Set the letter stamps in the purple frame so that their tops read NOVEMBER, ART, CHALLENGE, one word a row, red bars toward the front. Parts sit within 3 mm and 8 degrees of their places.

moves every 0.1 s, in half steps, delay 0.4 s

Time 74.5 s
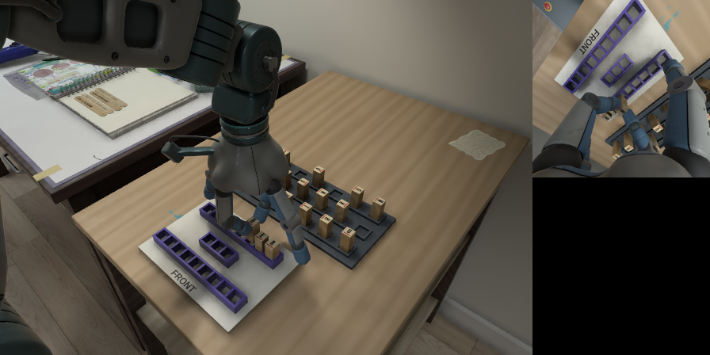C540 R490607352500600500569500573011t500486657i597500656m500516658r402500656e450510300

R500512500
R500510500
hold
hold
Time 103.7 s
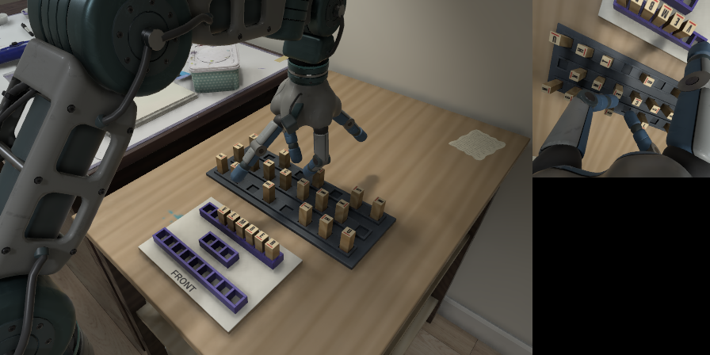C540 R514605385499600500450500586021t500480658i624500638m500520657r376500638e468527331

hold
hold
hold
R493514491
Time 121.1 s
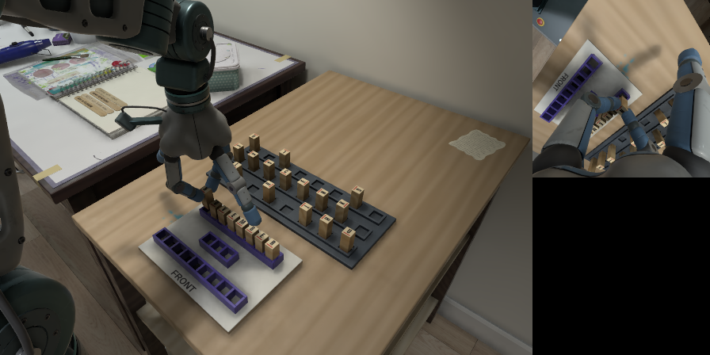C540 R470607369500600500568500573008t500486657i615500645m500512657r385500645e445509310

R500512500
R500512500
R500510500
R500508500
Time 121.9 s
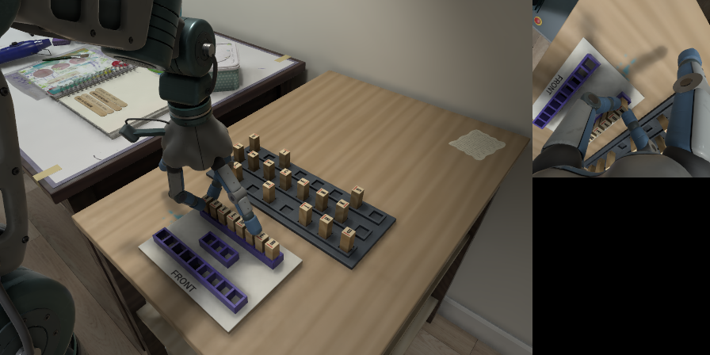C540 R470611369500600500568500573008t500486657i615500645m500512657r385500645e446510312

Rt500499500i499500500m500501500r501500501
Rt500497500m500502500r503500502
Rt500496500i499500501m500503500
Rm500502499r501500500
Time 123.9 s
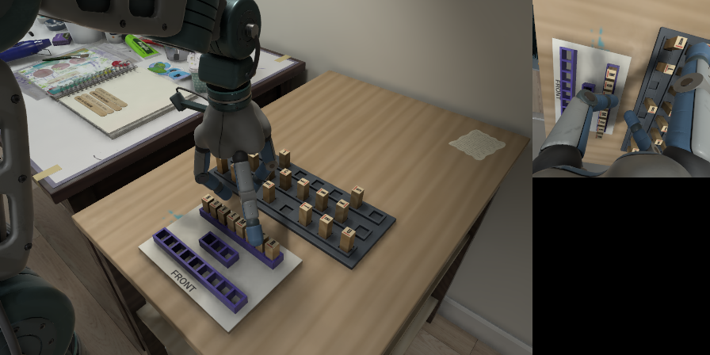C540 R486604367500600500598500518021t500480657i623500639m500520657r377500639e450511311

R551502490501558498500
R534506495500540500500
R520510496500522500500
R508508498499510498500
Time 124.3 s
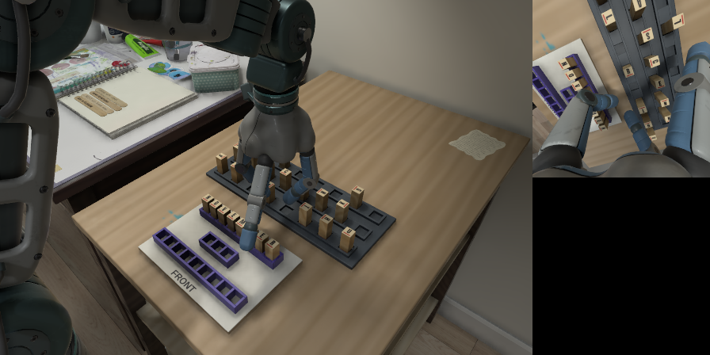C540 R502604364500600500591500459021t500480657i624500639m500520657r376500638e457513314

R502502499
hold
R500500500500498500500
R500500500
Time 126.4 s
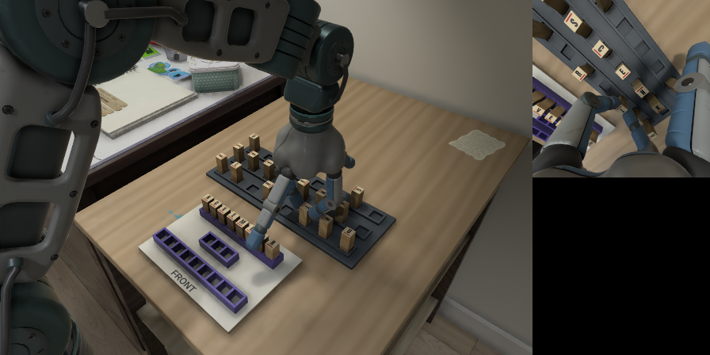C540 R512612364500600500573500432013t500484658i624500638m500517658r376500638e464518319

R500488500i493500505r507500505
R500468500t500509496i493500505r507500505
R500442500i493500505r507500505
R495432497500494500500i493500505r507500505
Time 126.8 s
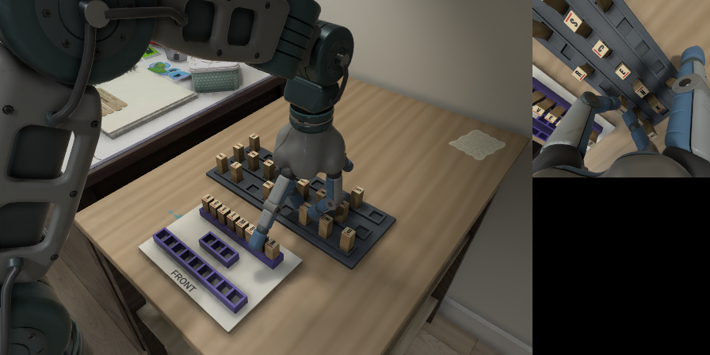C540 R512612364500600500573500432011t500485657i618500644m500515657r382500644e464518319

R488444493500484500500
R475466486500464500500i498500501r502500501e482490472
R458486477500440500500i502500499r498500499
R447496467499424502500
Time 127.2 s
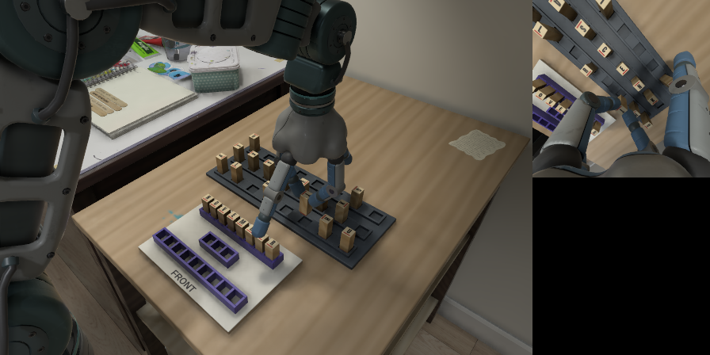C540 R512603364500600500573500432011t500485657i610500650m500515657r390500649e462516317

R441498467499418502500i499500500r501500500
R441500467500418500500i500500499r500500499
R442500464500418500500i499500500r501500500
R442500464499418502500i496500502r505500502
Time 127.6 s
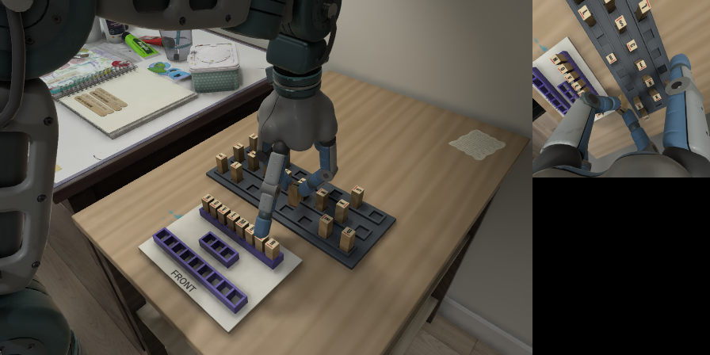C540 R505597360501600500591499459011t500485657i608500651m500515657r392500651e457513311

R443500466499418502500i492500504r508500504
R445500468498424501500
R455500473498436501500i494500503r506500503
R465502481499452502500
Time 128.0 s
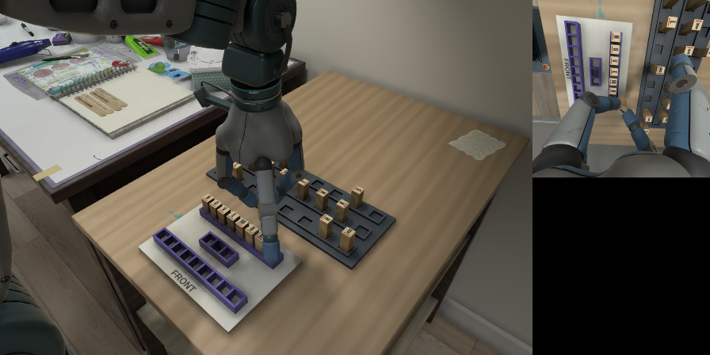C540 R493597353501600500598499519011t500485657i607500651m500515657r393500651e449509301

R478506488501470502500
R488516493500484500500
R498530499
R500536500499498502500
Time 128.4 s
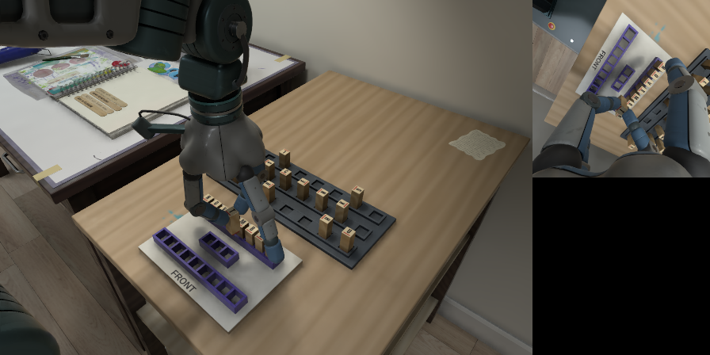C540 R482597347501600500576499565011t500485657i599500655m500515657r401500655e443507292

R500528500
R499518498
R500508500
hold
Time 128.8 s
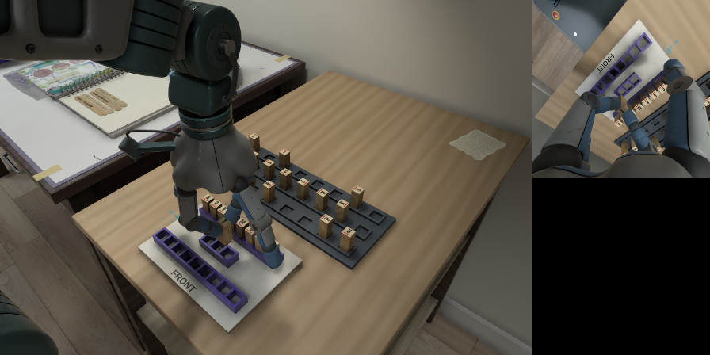C540 R480601345500600500568500573011t500485657i598500656m500515657r402500655e442507291

hold
R500500500
R500502500
R502506499
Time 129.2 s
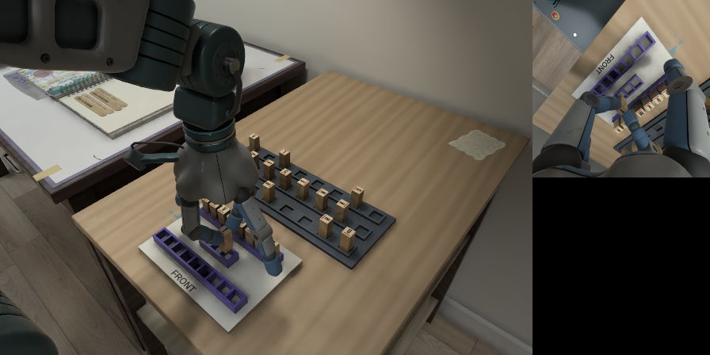C540 R480605345500600500568501573011t500485657i598500656m500515657r402500655e443507292

R502510501
R501512502
R500510500
R500510500
R500512500
R500512500
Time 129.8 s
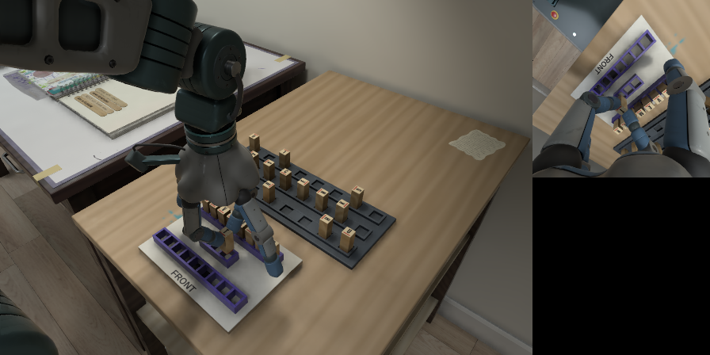C540 R480606345500600500568500573011t500485657i598500656m500515657r402500655e444507293

R500512500
R500512500
R500512500
R500510500
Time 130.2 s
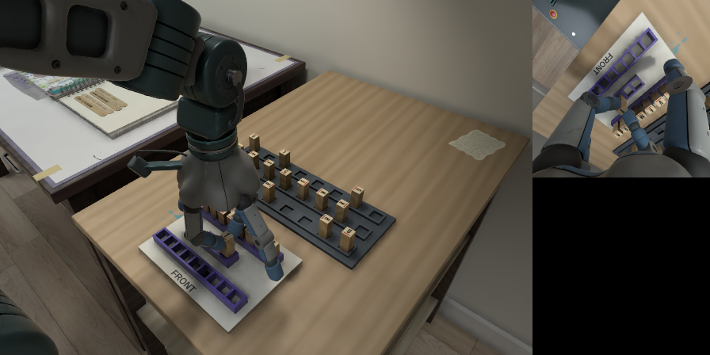C540 R480608345500600500568500573011t500485657i598500656m500515657r402500655e444508294

hold
hold
Rt500506497m500490495
Rt500502499m500497499
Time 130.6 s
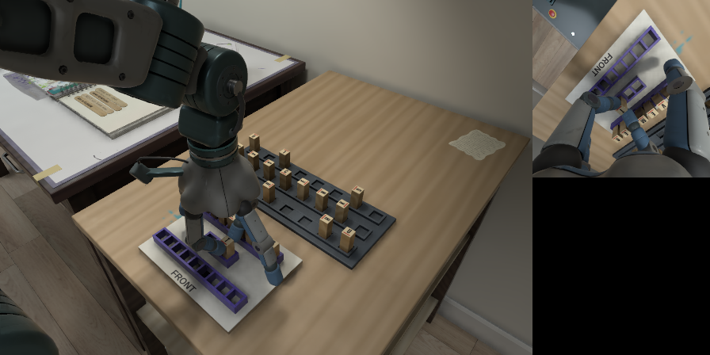C540 R480611345499600500568501573011t500485657i598500656m500515657r402500655e445508295

Rt500499500m500501500
Rt500497500m500503500
Rt500497500m500503500
hold
Ri506500497m500502500r494500497
Rt500499500i515500492r484500491
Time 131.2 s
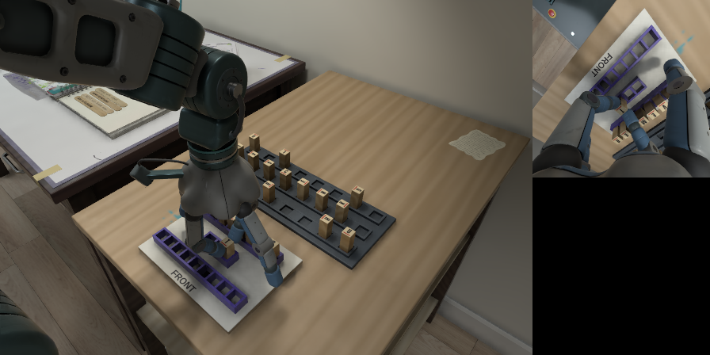C540 R480612345500600500568500573014t500484657i598500656m500516657r402500655e445508296

R500498500t500499500i518500489r482500489
R500488500t500499500i517500488m500501500r483500488
R501476502500498500500i512500490r488500491
R505466511500488500500i506500495r492500493
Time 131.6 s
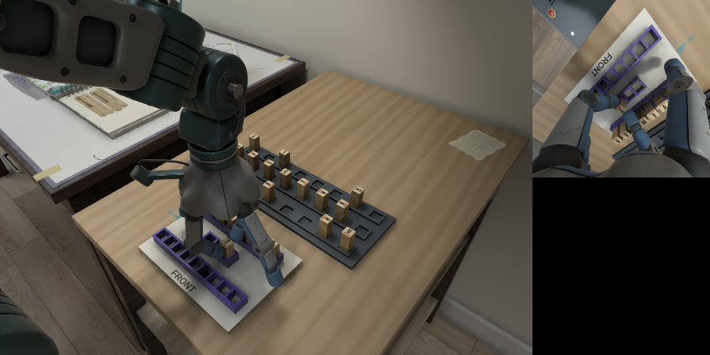C540 R480612345500600500568500573019t500481657i601500654m500519657r400500654e445508296

R512466521500472500500i505500496r495500496
R522478542500448500500i503500497
R528492556500428500500
R533500565500418500500r499500499
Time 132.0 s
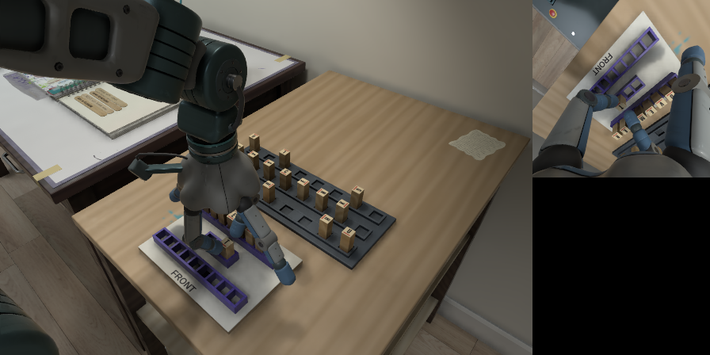C540 R480608346500600500567500574021t500480657i620500642m500520657r380500642e444508295

R533502565499416498500
R533502564501418498500e531524549
R533500564502418499500e532528547
R535500563500418500500
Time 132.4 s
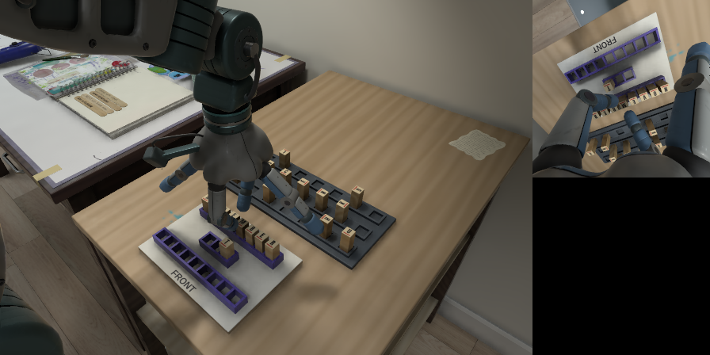C540 R485604355499600500531500595021t500480657i623500639m500520657r376500639e447509300

R533500564501420498500
R526500555501432498500
R522500540501446498500
R514506527502464499500
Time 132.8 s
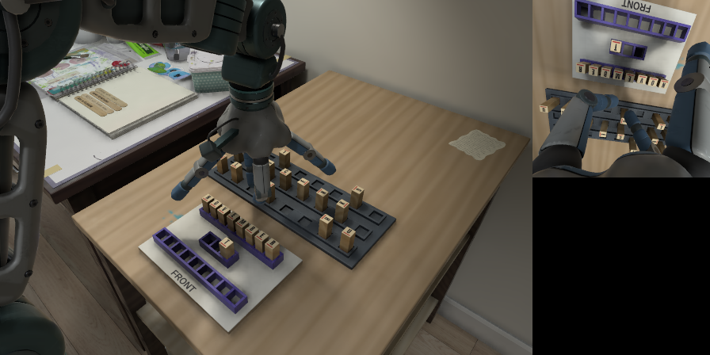C540 R493604369499600500471500596021t500480657i624500639m500520657r376500638e454514311

R507512517502480499500
hold
hold
hold
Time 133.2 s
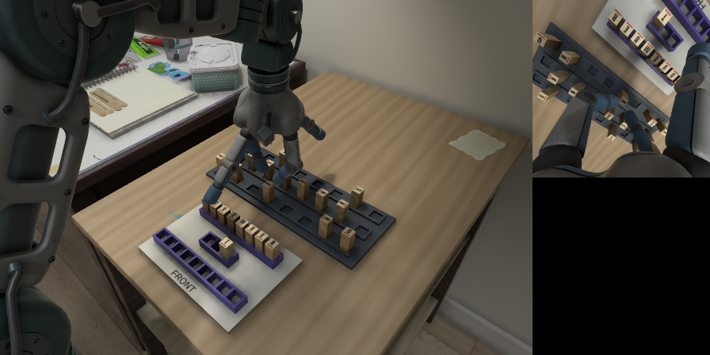C540 R498605379500600500431500572021t500480657i624500639m500520657r376500638e459519321

hold
R499502498
R494512493
R490522486
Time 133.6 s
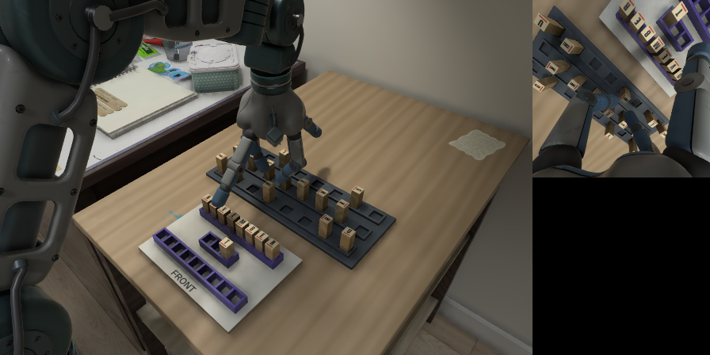C540 R498606380500600500427500568021t500480657i624500639m500520657r376500638e460520323

R490526488
R495524495
R498516499
hold
hold
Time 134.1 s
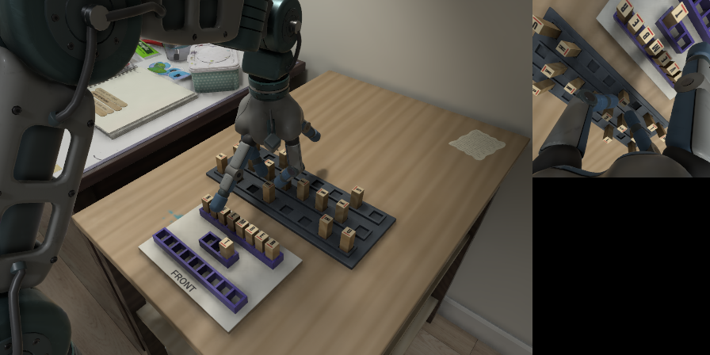C540 R497608379500600500427500569021t500480657i624500639m500520657r376500638e459520322

hold
Rt500504500m500495500
hold
Rt500504500m500495500
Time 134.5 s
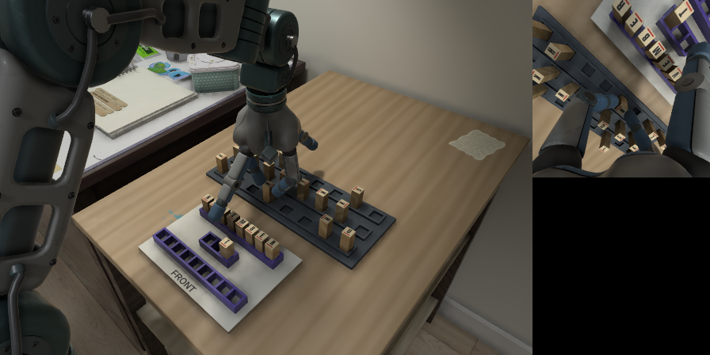C540 R497612378500600500427500569021t500480657i624500639m500520657r376500638e459520322

Rt500505500m500495500
Rt500502499m500496498r501500501
Rt500505497i498500502m500490495r505500504
Rt500509495i494500505m500485491r507500506
Rt500509495i493500506r507500506
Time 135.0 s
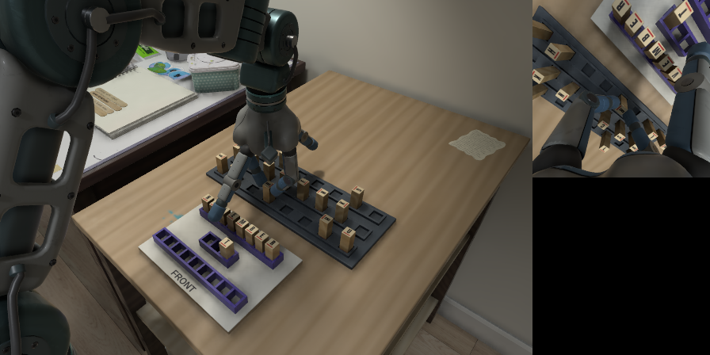C540 R497612378500600500427500569014t500483657i624500639m500517658r376500638e459520322

R500498500t500510495i493500506m500485492r507500505
R500490500i493500505r507500505
R500478500i493500505r507500505
R500454500i493500505r507500505
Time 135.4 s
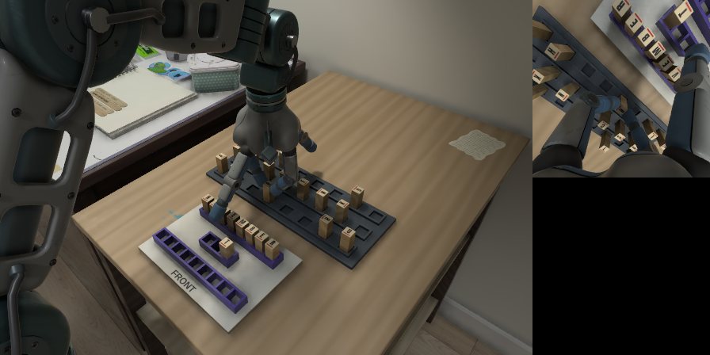C540 R497612378500600500427500569011t500485657i620500641m500515657r381500642e459520322

R500434500i493500505r507500505
R496436493498512501500i493500505r507500504
R487456483498526501500i496500502r507500504
R478478467500550500500i500500499r507500504
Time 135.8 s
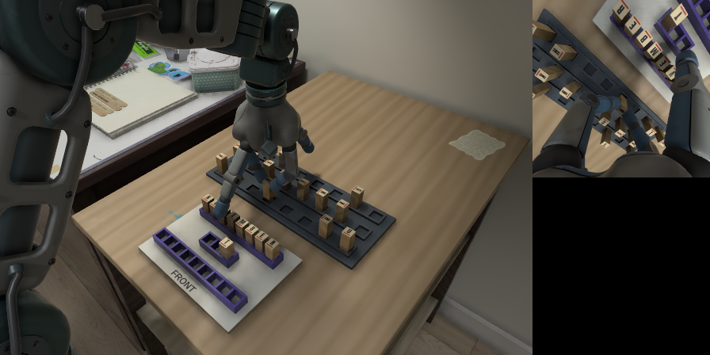C540 R497609378500600501427500569011t500485657i612500648m500515657r389500648e459520321

R468492453500570500500i503500498r507500503
R464500446500582500500
R462500446498584501500
R462500446499582502500
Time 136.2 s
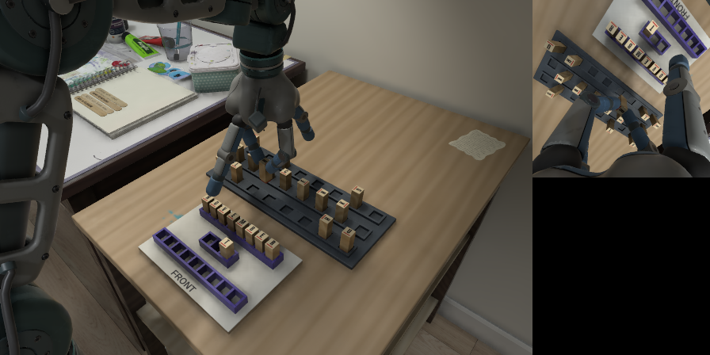C540 R495597376500600500437500578011t500485657i606500652m500515657r397500653e456516318

R462500446501582502500e476486446
R462500446501582502500
R464498446501580502500
R468500455499570502500
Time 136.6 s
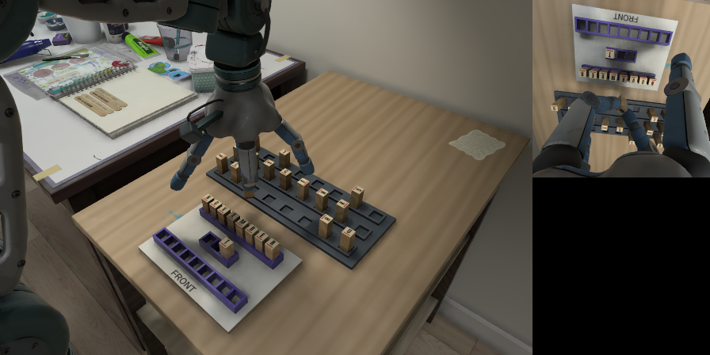C540 R487597365501600500491500600011t500485657i608500651m500515657r403500656e450511308

R475500463499556502500
R483504476498538501500
R490512486500522500500
R496524495
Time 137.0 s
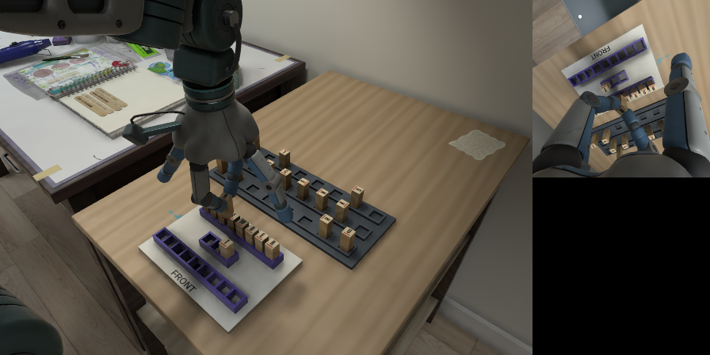C540 R479597353501600501548499588011t500485657i608500651m500515657r403500656e444508296

R499534498
R500532500
R500524500
R500512500
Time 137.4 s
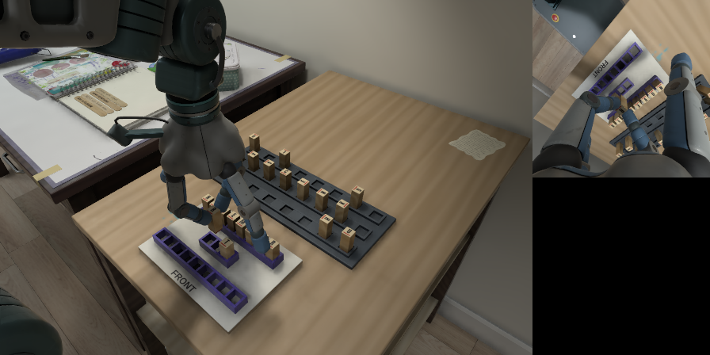C540 R476599349501600500568499573011t500485657i608500651m500515657r403500656e441507291

R500504500500500500500
hold
hold
hold
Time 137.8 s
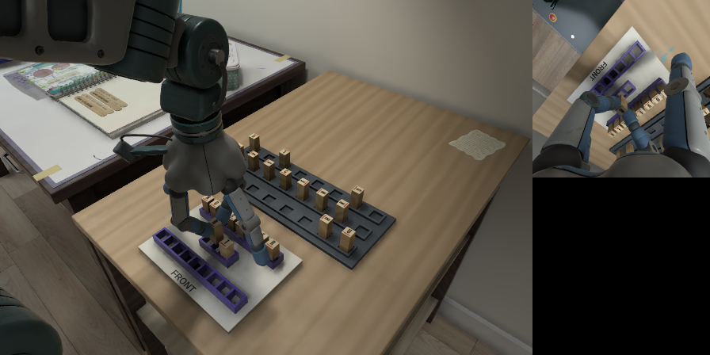C540 R476605349500600500568500573011t500485657i608500651m500515657r403500656e442507293

R500504500
R501508502
R500512500
R500512500
R500512500
R500512500
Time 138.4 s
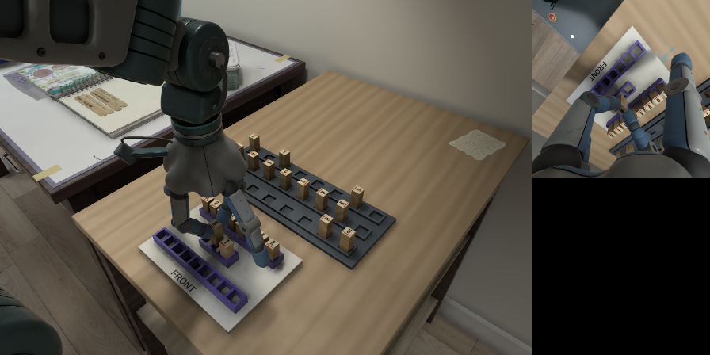C540 R476605349500600500568500573011t500485657i608500651m500515657r403500656e442507294

R500512500
R500510500
R500510500
R500512500
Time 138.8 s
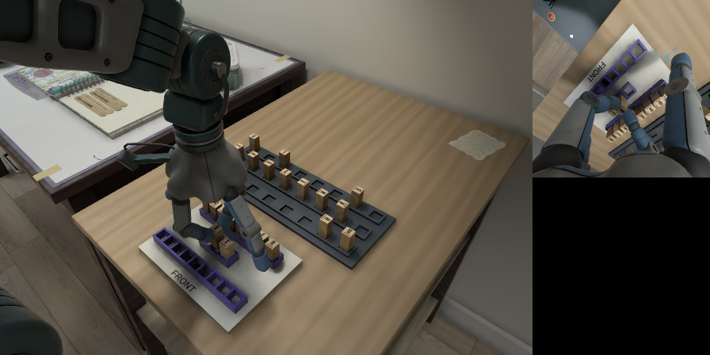C540 R476608349500600500568500573011t500485657i608500651m500515657r403500656e443507295

R500512500
R500508500
hold
hold
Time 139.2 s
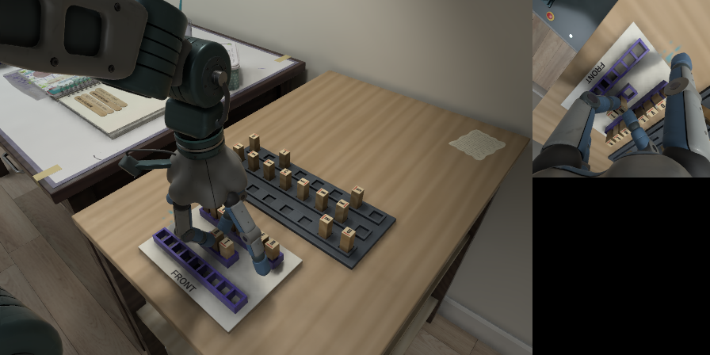C540 R476610349500600500568500573011t500485657i608500651m500515657r403500656e444508296

Rt500506497m500490495
Rt500501499m500498499
Rt500498500m500502500
Rt500496500m500504500
Rt500497500
hold
R500496500i507500495m500502500r489500494
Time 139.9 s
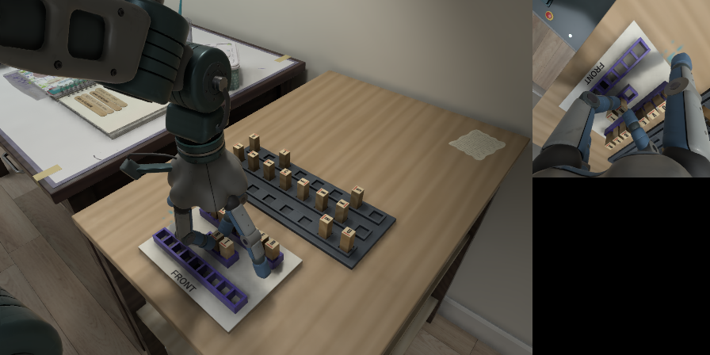C540 R476612349500600500568500573012t500484657i608500651m500515657r403500656e444508297

R500486500r482500490
R501474504500504500500t500499500i506500495
R504466515500514500500i506500495r484500489
R508466535500530500500i506500495r489500492
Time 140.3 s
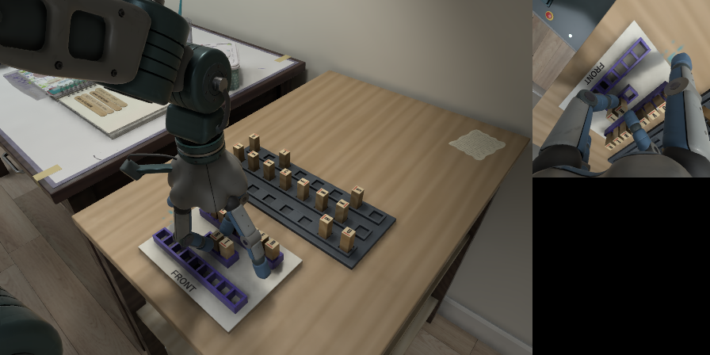C540 R476612349500600500568500573019t500481657i608500651m500519657r403500655e444508297

R514480563500556500500i508500493r491500493
R517494582500574500500
R520502592500582500500
R520500592500582500500i502500498r499500499e527522580
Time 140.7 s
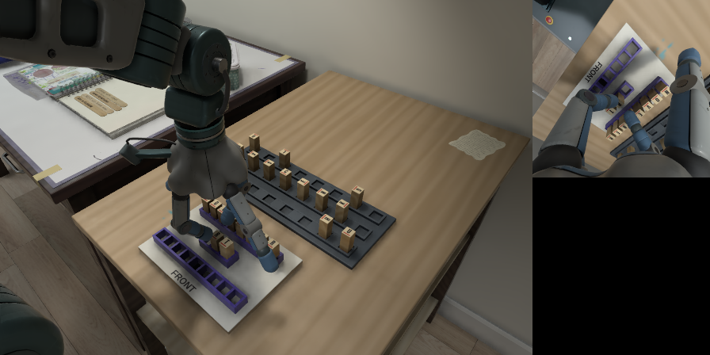C540 R477606351500600500573500568021t500480657i617500645m500520657r383500644e443507296

R520500594500582500500
R520502592502582499500
R520502594501584498500
R521500588501580498500
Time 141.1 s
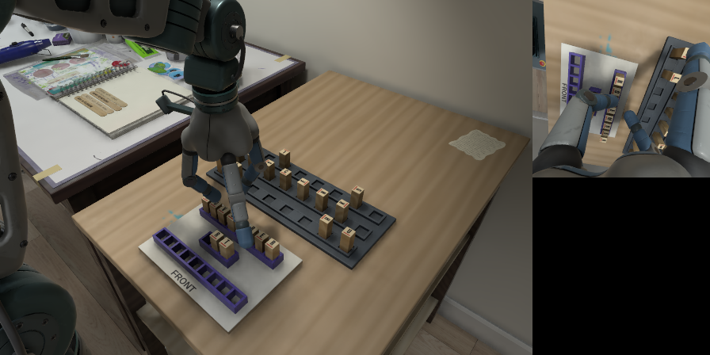C540 R480604368500600500598500521021t500480657i623500639m500520657r377500639e447509309

R517500574502566499500
R512502557502550499500
R508506537501534498500
R504510522501520498500
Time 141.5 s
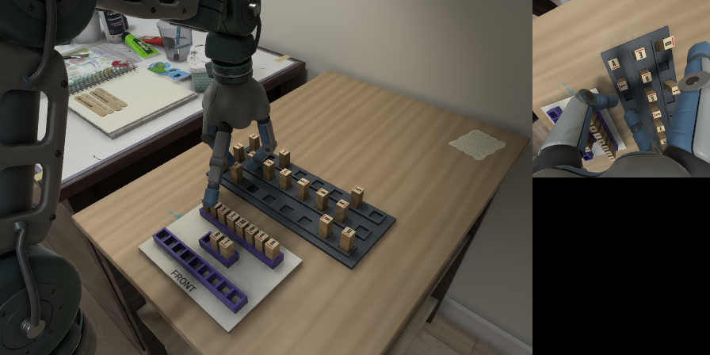C540 R485604388500600499592500461021t500480657i624500638m500520657r376500638e451515327

hold
hold
hold
R506512507
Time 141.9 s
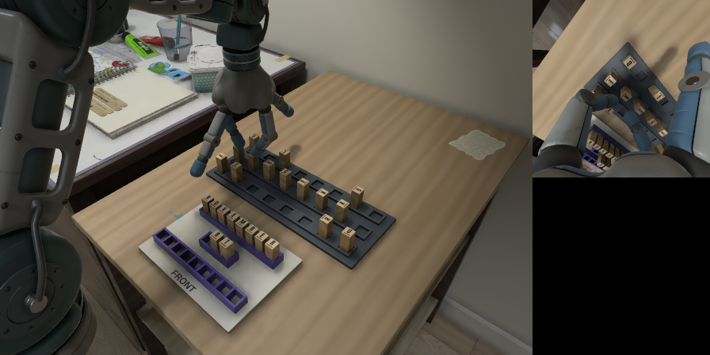C540 R487605399500600499574500433021t500480657i624500638m500520657r376500638e453519338

R512524511
R512530511
R505524505
R500514500
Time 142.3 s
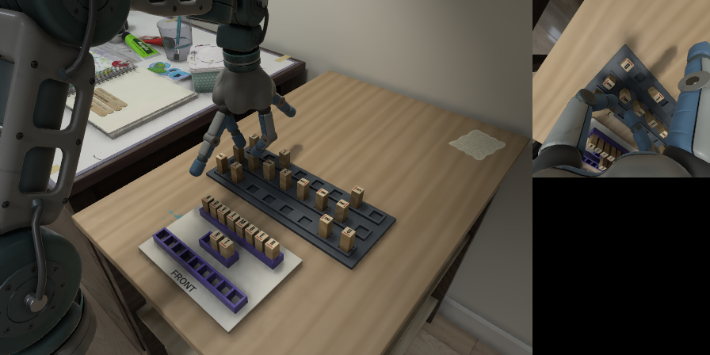C540 R487606399500600500573500432021t500480657i624500638m500520657r376500638e453520339

hold
hold
hold
hold
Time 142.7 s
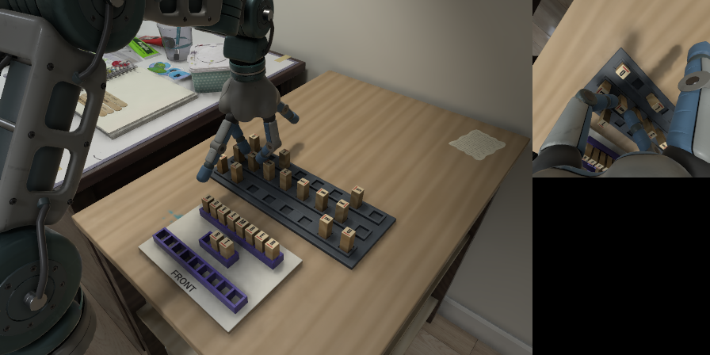C540 R489611401500600500573500432021t500480657i624500638m500520657r376500638e455522342

Rt500504500m500496500
hold
Rm500496500
Rt500504500m500496500
Rt500499500m500499500
Rt500503498i498500502m500494497r501500501
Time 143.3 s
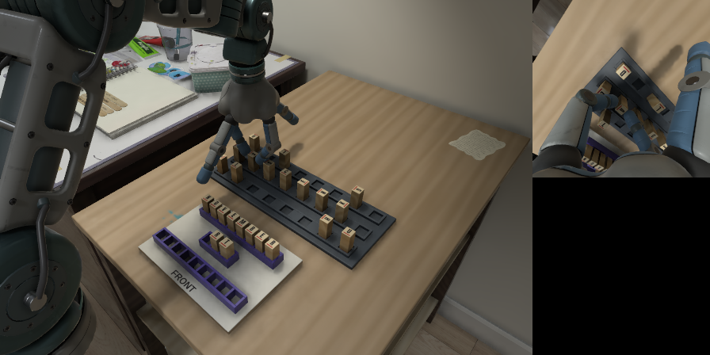C540 R489612401500600500573500432020t500481657i624500638m500519657r376500638e455522342

Rt500506496i494500505m500488493r504500504
Rt500509495i493500506m500486492r507500506
R500494500i493500505r507500506
R502486499i493500505r507500506
R500466500i493500505r507500505
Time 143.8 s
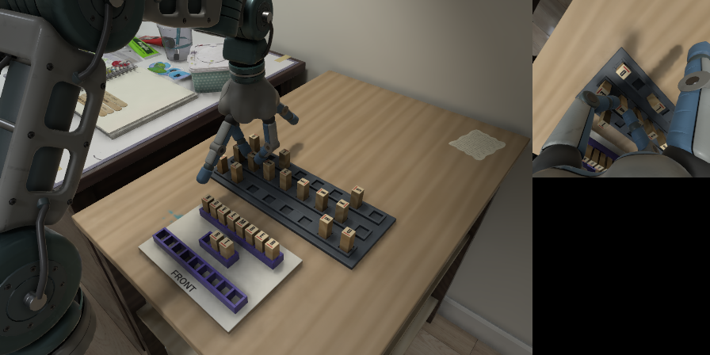C540 R489612401500600500573500432014t500483657i624500638m500516658r376500639e455522342

R500440500i493500505r506500505
R498432494500494500500i493500505r505500504
R495446481498482501500i493500504r506500504
R486468458498462501500i493500504r502500501
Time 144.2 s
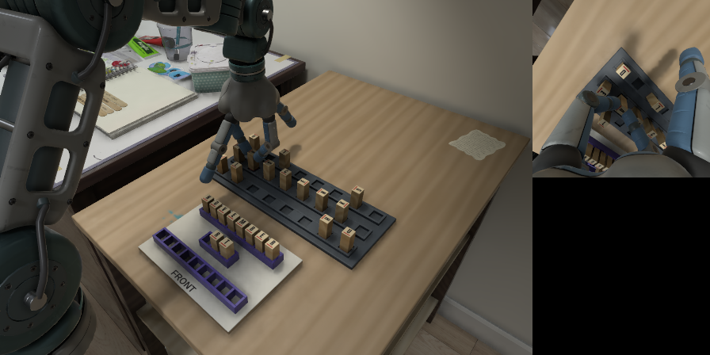C540 R489610401500600500573500432011t500485656i615500645m500515656r384500645e455522342

R477486434500438500500i492500504
R470496417501424502500r502500501e487472416
R469500411499418502500i494500503r504500503e486474413
R470500409498416501500e482476416
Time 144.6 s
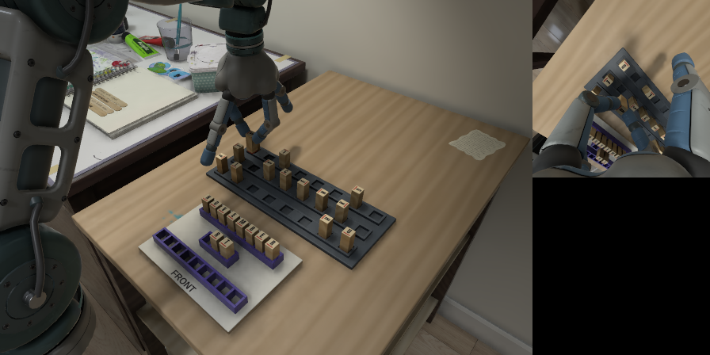C540 R489599399501600500577500436011t500485656i607500650m500515656r391500650e452519338

R468500409498418501500
R468500409498418501500r498500498
R470500411499418502500r495500497
R473500418499424502500
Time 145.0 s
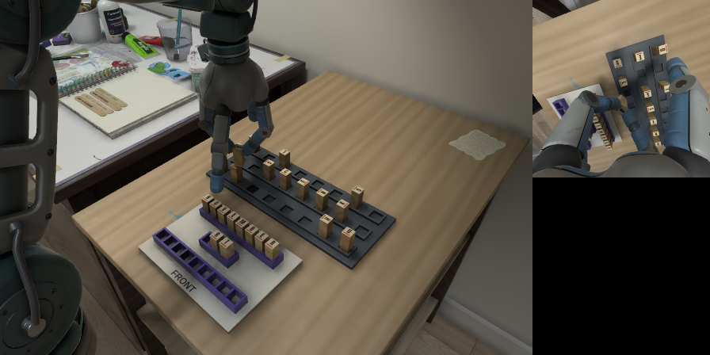C540 R483597383500600500598500482011t500485656i600500654m500515656r393500652e449513322

R476500432498436501500
R482502451498454501500
R489506470498472501500
R496518485499486502500
